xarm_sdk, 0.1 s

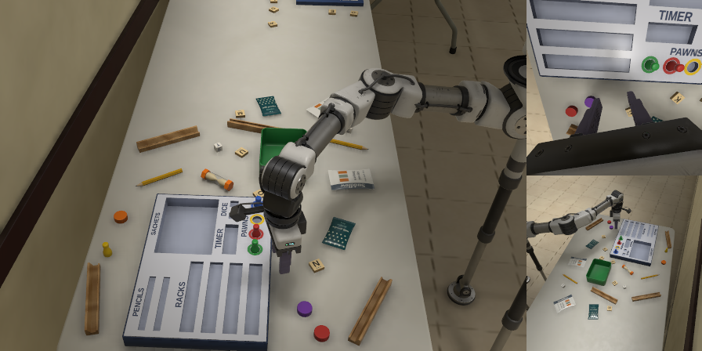R 785 361 95, 0 0 -100, 27 -96 0, 46. Base. Camera 797 1136 1056, 2 -73 -69, -100 -4 1
arm.set_servo_cartesian([784.8, 360.7, 94.6, -179.9, 0.1, 15.7])
arm.set_gripper_position(352)
base.move(0.0, 0.0, 0.0)

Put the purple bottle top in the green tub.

arm.set_servo_cartesian([752.7, 399.9, 79.6, -179.9, 0.1, 24.4])
base.move(-0.2, -0.3, 0.0)
